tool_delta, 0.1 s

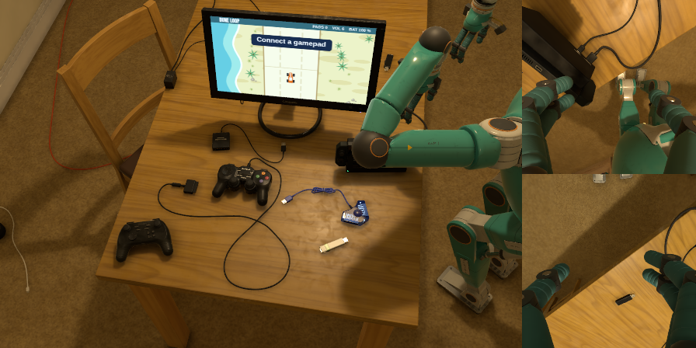R 536 1154 1195, 0 100 0, -75 0 -66, 86, tips 0 -55 146, 12 48 146, -12 48 146. L 359 1162 987, 0 100 0, 75 0 67, 87, tips 0 56 146, 12 -49 147, -12 -49 147. Base. Camera 2097, -5 83 56, 100 6 0

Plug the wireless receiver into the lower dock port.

R500500500500500500481t500508500i500487488m500487488 L500500500500500500483t500492500i500511500m500511500 B500500500
